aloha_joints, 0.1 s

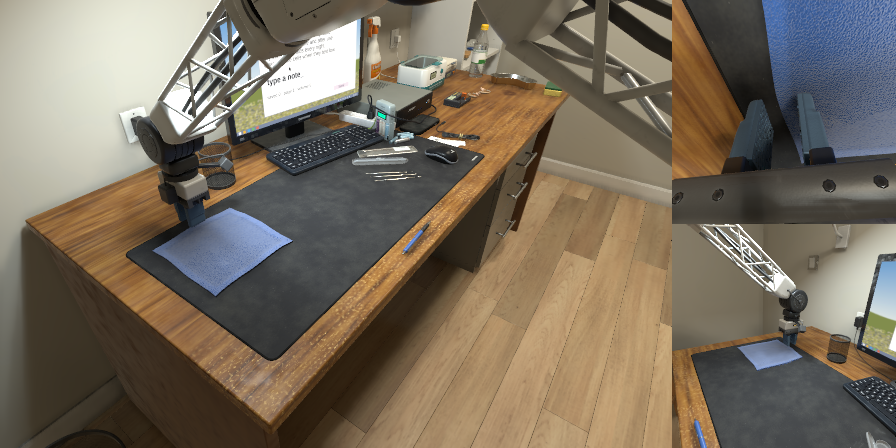R joints -42 42 16 69 0 53 88, 810 716 37, 0 0 -100, -72 -69 0, 25. Camera 49 498 542, 80 -11 -59, -13 -99 0
[-0.735, 0.732, 0.282, 1.201, 0.007, 0.928, 1.541, 0.27]

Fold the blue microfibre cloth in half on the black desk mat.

[-0.736, 0.741, 0.289, 1.202, 0.007, 0.911, 1.538, 0.27]
